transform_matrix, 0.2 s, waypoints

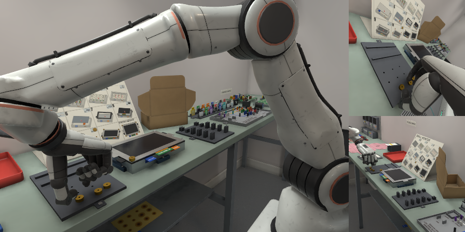R 486 364 33, 2 -3 -100, 50 -87 4, 15, tips 24 41 154, 25 92 157, 9 62 105, -14 57 94, -31 56 85. Base. Camera 11 531 339, 66 -71 -25, -73 -68 -2
matrix: 0.867 0.498 0.016 0.486 0.499 -0.866 -0.032 0.364 -0.002 0.036 -0.999 0.033; gripper: 0.015; thumb: 0.024 0.041 0.154; index: 0.025 0.092 0.157; middle: 0.009 0.062 0.105; ring: -0.014 0.057 0.094; little: -0.031 0.056 0.085
base: 0.000 0.000 0.000

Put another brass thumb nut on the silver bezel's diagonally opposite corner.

matrix: 0.867 0.497 0.019 0.490 0.498 -0.867 -0.030 0.365 0.001 0.036 -0.999 0.012; thumb: 0.024 0.041 0.155; little: -0.030 0.056 0.085
